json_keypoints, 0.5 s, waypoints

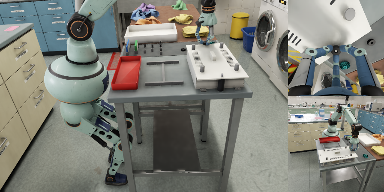R 581 44 79, 0 0 -100, -30 95 0, 20, tips 0 -18 147, 16 10 146, -16 10 146. Base. Camera 276 -1119 513, -3 84 -54, 100 -1 -7
{"arm": {"points": [581.0, 43.5, 199.2, 587.4, 24.3, 79.2, 575.1, 62.9, 79.2], "thumb": [0.0, -18.0, 146.5], "index": [15.5, 9.8, 146.2], "middle": [-15.5, 9.8, 145.9]}, "base": [0.0, 0.0, 0.000]}

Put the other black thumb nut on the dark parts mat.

{"arm": {"points": [581.2, 44.5, 203.0, 594.0, 41.3, 83.0, 568.5, 46.3, 82.9], "thumb": [0.0, -8.7, 142.4], "index": [5.6, -0.2, 140.2], "middle": [-4.5, 3.0, 140.1]}, "base": [0.1, 0.0, 0.000]}
